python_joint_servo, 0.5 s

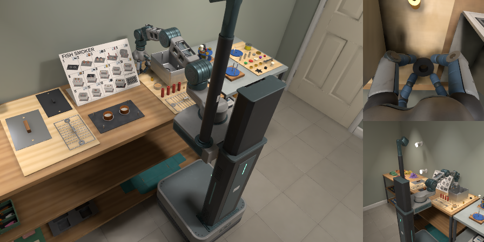R joints 4 -7 65 51 -6 61 -43, 760 37 30, 4 6 -100, 63 78 7, 55, tips 0 -36 157, 37 0 158, 0 38 157, -36 0 157. Torso joints 594. Base. Camera -636 827 1063, 55 -48 -68, -59 -80 9
arm.servo_j([0.074, -0.123, 1.130, 0.898, -0.113, 1.067, -0.743])
arm.gripper.move(0.055)
arm.move_thumb(0.000, -0.036, 0.157)
arm.move_index(0.037, 0.000, 0.158)
arm.move_middle(0.000, 0.038, 0.157)
arm.move_ring(-0.036, 0.000, 0.157)
torso.move(0.594)
base.move(0.000, 0.000, 0.000)

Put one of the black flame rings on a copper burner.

arm.servo_j([0.074, -0.122, 1.110, 0.902, -0.117, 1.083, -0.740])
arm.gripper.move(0.033)
arm.move_thumb(0.000, -0.031, 0.158)
arm.move_index(0.030, 0.000, 0.157)
arm.move_middle(0.000, 0.033, 0.157)
arm.move_ring(-0.030, 0.000, 0.157)
